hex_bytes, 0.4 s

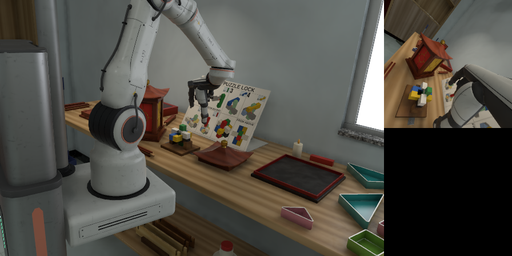R 46 400 1379, 0 96 28, -38 -26 89, 77, tips 21 -1 177, 22 133 178, 9 62 105, -14 57 94, -31 55 84. Base. Camera 585, 2 33 94, 100 -5 0

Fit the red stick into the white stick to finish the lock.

5A463977280C58BABF6F2800800800800800800800800800800800800800800800800800800
